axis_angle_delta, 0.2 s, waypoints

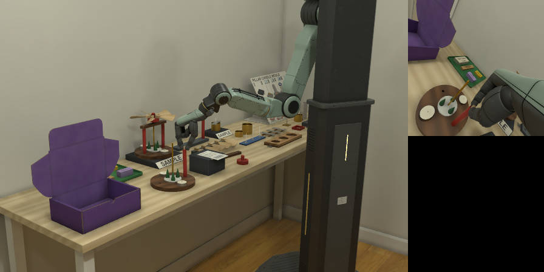R 83 602 150, 4 8 -100, 61 79 9, 0, tips 20 44 148, 22 67 151, 8 53 79, -13 51 70. Base. Camera -1748 1265 735, 89 -36 -27, -38 -93 0

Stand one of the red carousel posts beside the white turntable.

position: 0.1 -0.1 -0.1; rotation: -1.00 -0.04 0.04 0.7; thumb: 0.0 0.4 -0.1; index: 0.1 -0.8 -0.2; middle: 0.0 -0.1 0.2; ring: 0.0 0.0 0.1
base: 0.0 0.0 0.0
